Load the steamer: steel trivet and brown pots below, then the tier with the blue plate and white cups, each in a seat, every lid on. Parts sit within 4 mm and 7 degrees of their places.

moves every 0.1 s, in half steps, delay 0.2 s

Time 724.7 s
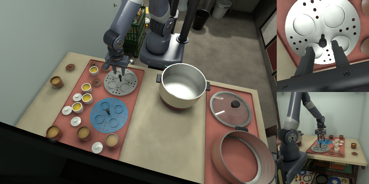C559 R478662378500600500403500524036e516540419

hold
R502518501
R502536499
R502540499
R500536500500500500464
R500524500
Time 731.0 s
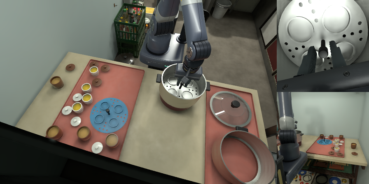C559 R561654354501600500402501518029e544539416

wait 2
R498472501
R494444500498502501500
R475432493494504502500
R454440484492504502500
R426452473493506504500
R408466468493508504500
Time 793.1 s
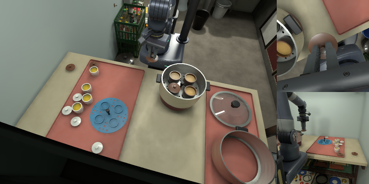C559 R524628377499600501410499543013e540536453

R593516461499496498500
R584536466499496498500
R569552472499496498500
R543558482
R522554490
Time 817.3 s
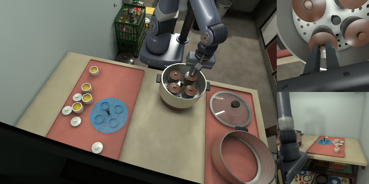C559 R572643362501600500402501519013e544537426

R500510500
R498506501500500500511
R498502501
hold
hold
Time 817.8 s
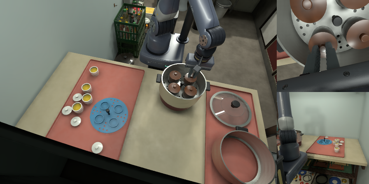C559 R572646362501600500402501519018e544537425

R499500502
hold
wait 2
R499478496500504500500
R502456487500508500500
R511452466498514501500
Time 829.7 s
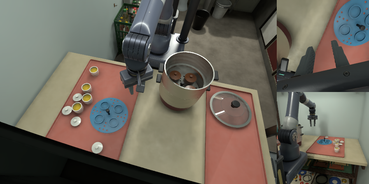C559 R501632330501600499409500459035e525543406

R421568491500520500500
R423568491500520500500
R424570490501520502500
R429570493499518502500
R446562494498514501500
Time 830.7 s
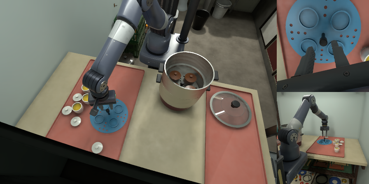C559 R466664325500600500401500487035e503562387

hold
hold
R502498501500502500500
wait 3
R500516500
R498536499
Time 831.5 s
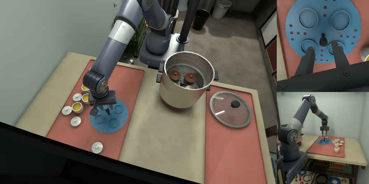C559 R466664325500600500401500488035e504562387

R498542501
R501534502498500501464
R501522502
R501510502
hold
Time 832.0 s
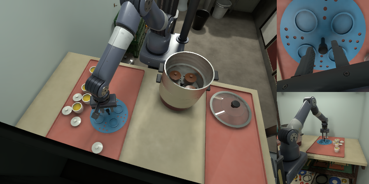C559 R466672325500600500401500488035e502565385

R501500502
hold
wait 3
R501472502
R501440502
R501410502
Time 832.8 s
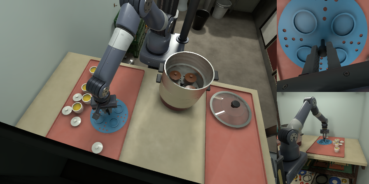C559 R466674325500600499401500488017e502565384

R501396504
R505388503
R512390505
R528396511500498500500
R544402517
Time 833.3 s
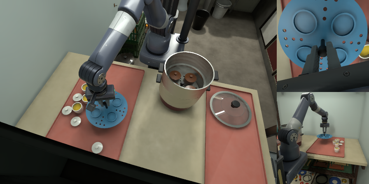C559 R467651325500600499401500488017e506557392

R560408520
R569418524500498500500
R578428526
R585436528
R592442530500498500500
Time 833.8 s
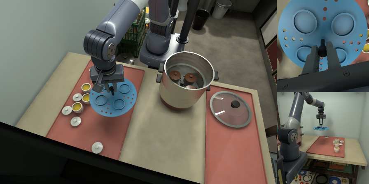C559 R480625329499600499401499487017e517546403

R594448531
R594458531
R600462532
R601468534500498500500
R601472534
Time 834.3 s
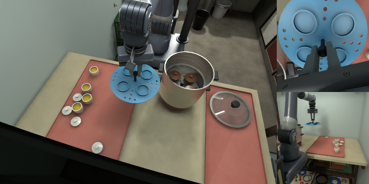C559 R504611337499600499401499485017e529539418

R602478531
R602482531499498498500
R603488533
R603494533
R602504531500498500500
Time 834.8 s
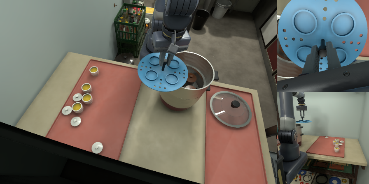C559 R532604346499600499401499484017e537536431

R597514528
R575526522
R546532514501498498500
R521522507
hold
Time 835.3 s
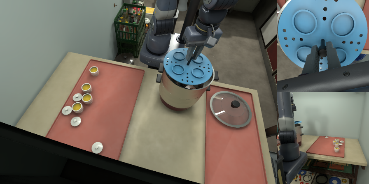C559 R558606354498600499401498483017e539535436

R498500501
hold
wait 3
R496498499
hold
hold
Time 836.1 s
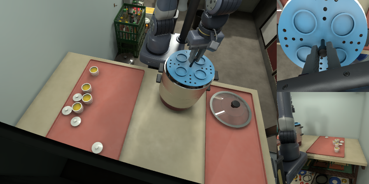C559 R561609355499600500402499482017e539535435

hold
R500506500
R500516500
R500526500
R501534502
R499544502
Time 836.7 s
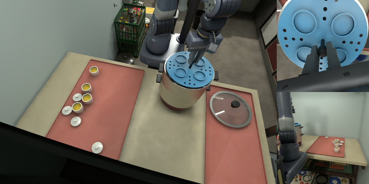C559 R561612355499600500402499482017e539535435

R498548501
R498550501
R499548502
R499546502
R498538501
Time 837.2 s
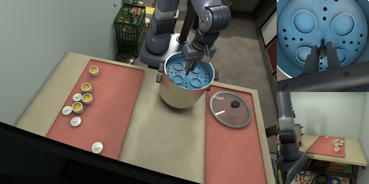C559 R561625355499600500402499482017e540536431

R498524501
R498510501500500500512
hold
hold
R499500502
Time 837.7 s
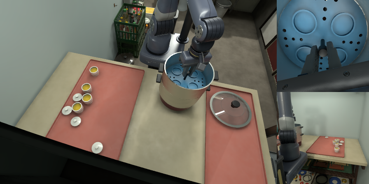C559 R561632354500600500402499482023e541536428

hold
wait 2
R498472501
R494446500
R477436498500502500500
R455438494
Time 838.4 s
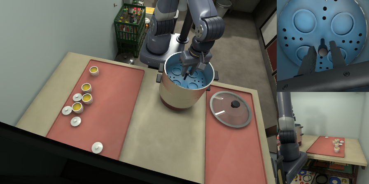C559 R561630355499600500402499482029e541536429

R428456489500502500500
R408472484500502500500
R396488484500504500500
R394500484
R394508484500502500500
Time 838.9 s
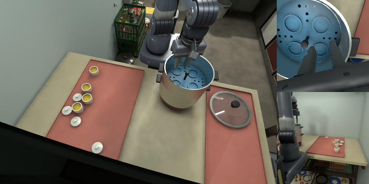C559 R546617352500600499401500484029e538535434

R391514483500502500540
R393520483501504502540
R395522482501504502538
R398526483
R396528484500502500500
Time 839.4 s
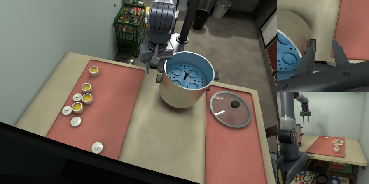C559 R517619347500600500401500487041e534536427

R398530483
R398534483499502502500
R398536483499504502500
R398536485
R400538485500502500500
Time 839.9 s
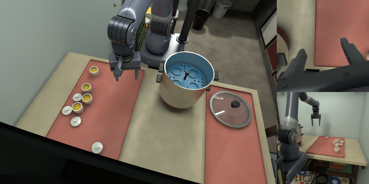C559 R489627342500600500401500489070e524540415

R402540484500504500500
R402544484
R404546486501502502500
R404548486501502502500
R409548486498504501500
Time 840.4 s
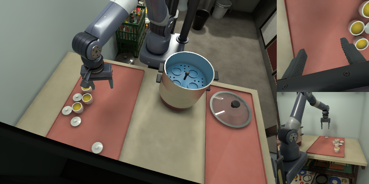C559 R465636338501600500400501492070e508549402

R409554486
R413558487501502502500
R417566486501504502500
R428568487
R450564491
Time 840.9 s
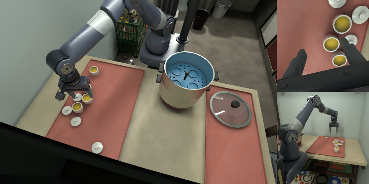C559 R437652334500600500400500494070e491565392

R470554496498502501500
R487530499
hold
R502498501
hold
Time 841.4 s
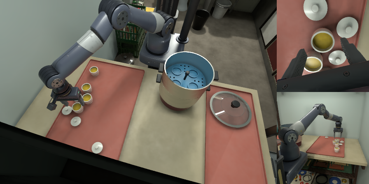C559 R424668331500600500400500496070e481580388

hold
hold
R505498503
R505496503
hold
hold
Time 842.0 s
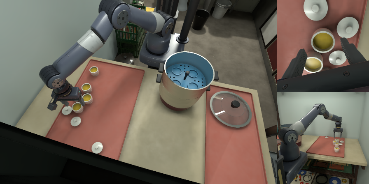C559 R425668332500600500400500496070e481579388

hold
R499518498
R499536496
R499546498
R500542500500500500460
R501530502500500500460
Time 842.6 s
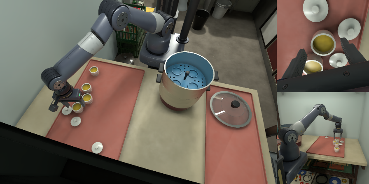C559 R425672331500600500400500496070e480581387

R501512502498500501460
R502502501498500501460
R502500501500500500460
R502500501500500500490
R501500502500500500490
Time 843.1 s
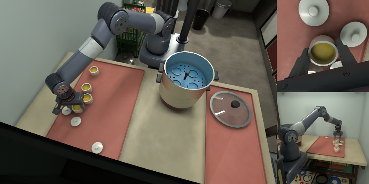C559 R425678331500600499400500496051e479584386

R501500502500500500490
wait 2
R501472502
R502444501
R502418501
R505410503
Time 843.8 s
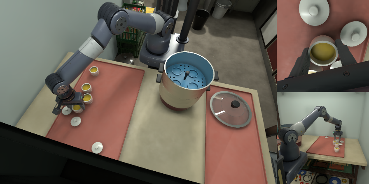C559 R425678331500600500400500496051e480583386

R516418506
R534430511
R557436517
R572434521
R584434524
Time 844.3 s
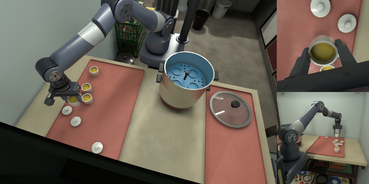C559 R428656332500600499400500496051e485572390

R586438525
R588442525
R588444525
R589446527
R593446526
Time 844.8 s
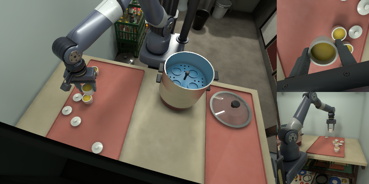C559 R450639338500600499400500496051e502554400

R593450526
R591452526
R593454528
R595454527
R593458526
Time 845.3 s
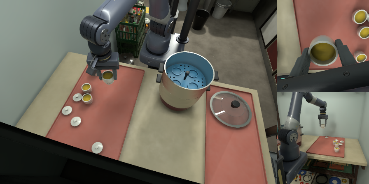C559 R475626345500600499400500496051e518542413

R594460525
R597462527
R597464527
R595468527
R599472526
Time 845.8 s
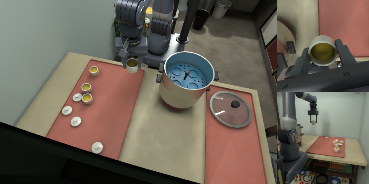C559 R501615352500600499400500496051e532536429

R601478527500500500500
R601484527
R599494528
R601506525
R593528521
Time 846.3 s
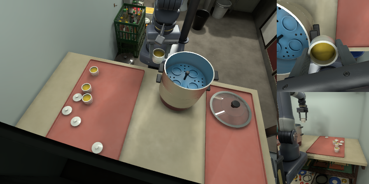C559 R528608359499600499400499496051e537535443

R583548520
R561570516
R536584509
R518580503
R504560501
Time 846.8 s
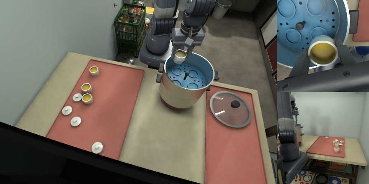C559 R551618366500600499400500496051e537535446

R500532500
R498510501
hold
hold
hold
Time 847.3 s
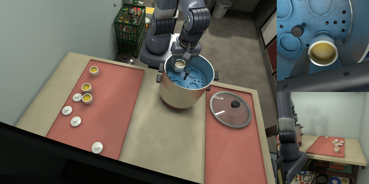C559 R553631366500600500400500496051e538535440

hold
R496500499
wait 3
R501504502
R501510502
R501516502
R498518501
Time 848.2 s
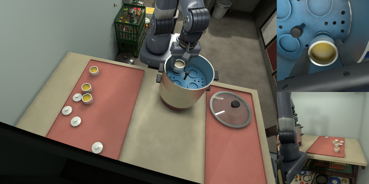C559 R553632366500600499400500496051e538535440

R498514501
R498508501502500499512
hold
hold
hold
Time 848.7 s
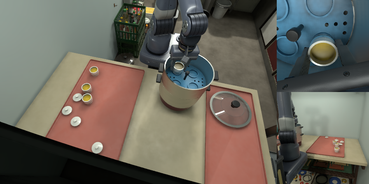C559 R553636366500600500400500496051e538535438

hold
hold
R498472501
R498444499
R491426498
R480422497
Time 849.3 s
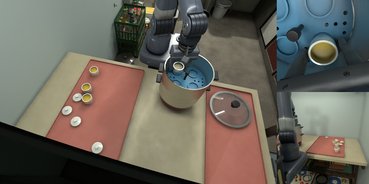C559 R553634366500600500400500496063e538535439

R455436494
R429460491
R409484486
R399500483
R397514481
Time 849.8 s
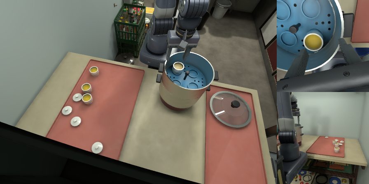C559 R544617364501600500400501496063e537535445

R395522482500500500507
R393530483
R399534483
R398536483499500502500
R398538483
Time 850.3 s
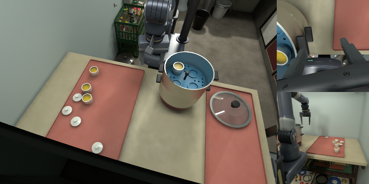C559 R516620359501600500400501496070e536535437

R402542484
R401544482
R404544484
R404548484
R406550483
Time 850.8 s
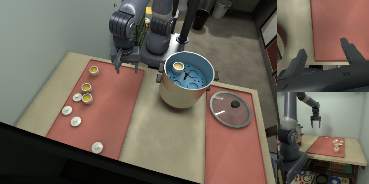C559 R489631355501600500400501496070e526538422

R406552483
R408552484
R409552486
R411556486
R415558485
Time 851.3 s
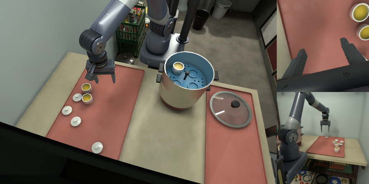C559 R466643350501600500400501496070e510546408

R417562486
R421566487
R443558491
R465548495
R485526498
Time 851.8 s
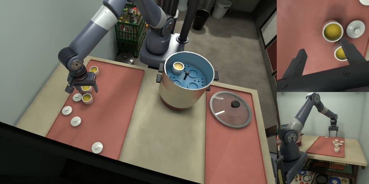C559 R440661346501600500400501496070e492561398

hold
hold
R502500501
R502502501
R502518499
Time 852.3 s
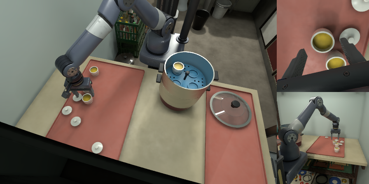C559 R435667345500600500400500496070e488566396

R501534496
R501544496
R500540500500500500460
R501530502500500500460
R501512502498500501460
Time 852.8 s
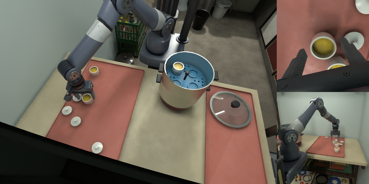C559 R435674344500600500400500496070e486569393

R502502501498500501460
R501500502500500500490
R501500502500500500490
R501500502500500500490
hold
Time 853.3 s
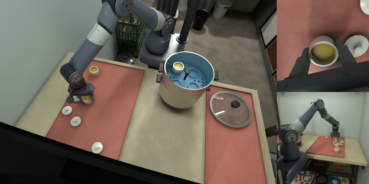C559 R435678344500600500400500496051e485570393

hold
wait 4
R501472502
R501442502
R500414500
R504402501
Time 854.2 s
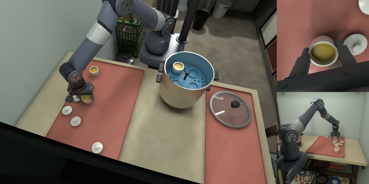C559 R435674344500600500400500496051e485570393

R521404502
R544414502
R566424500500498500500
R579428498
R587434500
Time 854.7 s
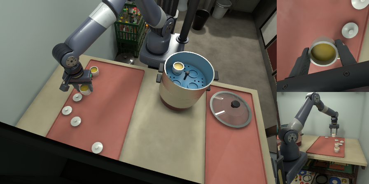C559 R441651344500600500400500496051e494558399

R594438500
R594442500500498500500
R596446500
R598450499
R599452499
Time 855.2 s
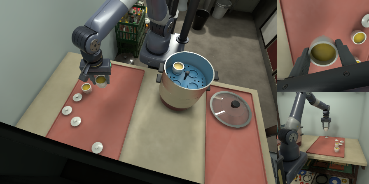C559 R465634344499600499400499495051e511546408

R600454501501498498500
R598456501
R599458499499498498500
R601462498
R604466500500498500500
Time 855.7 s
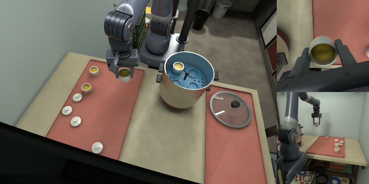C559 R493622344500600500400500494051e525539417

R603468498
R604472500
R606474499
R604480500499498498500
R607486497
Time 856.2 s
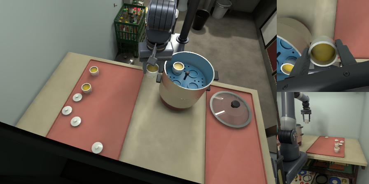C559 R521613344499600500400499492051e534537425

R609494496
R607502497500498500500
R606516499
R599532499499498498500
R582556497
